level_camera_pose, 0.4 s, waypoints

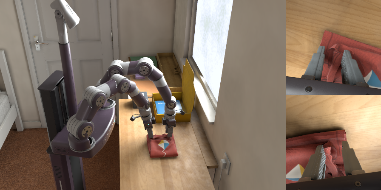R 51 1168 1471, 21 98 -2, -6 4 100, 34. L 166 1169 1480, -1 100 -4, 23 -4 -97, 34. Base. Camera 1209, 0 51 86, 100 0 0
R513792618521598498494504600034 L541792620499600496523496403034 B500500500

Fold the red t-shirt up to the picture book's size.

R513793619521597492494509599041 L542792621500600490521491403040
